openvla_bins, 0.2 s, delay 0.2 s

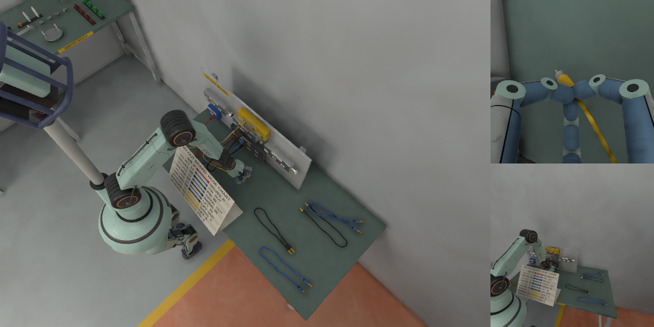R 0 64 1568, 47 38 80, -87 38 33, 2, tips 0 -7 130, 9 4 133, -10 4 133. Base. Camera 2278, -2 -43 -90

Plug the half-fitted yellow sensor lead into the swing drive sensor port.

126 112 95 132 143 115 0 128 128 128 128 128 128 128 128 128 128 128 128
